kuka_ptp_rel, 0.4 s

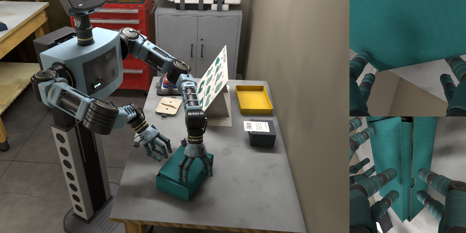R joints 90 12 -126 121 29 -83 -53, 414 -20 901, 70 2 -72, -72 -2 -70, 28, tips 19 -23 131, 19 21 131, -19 21 131, -19 -21 131. L joints 67 10 -82 64 70 -59 -65, 575 -45 884, 22 -35 -91, 49 84 -20, 102, tips 19 59 131, 19 -59 131, -19 -59 131, -19 59 131. Torso joints 749. Base. Camera 983 -892 1826, -42 70 -58, 86 50 -1

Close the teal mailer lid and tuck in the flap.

R: PTP_REL {A1 8.23, A2 14.48, A3 2.05, A4 2.43, A5 17.71, A6 12.74, A7 -16.91}
R: GRIP(30.1)
R: SET_thumb({thumb_x 0.0, thumb_y 3.0, thumb_z -0.1})
L: PTP_REL {A1 1.07, A2 -2.83, A3 -1.89, A4 -2.36, A5 -2.08, A6 -2.66, A7 0.96}
L: GRIP(86.6)
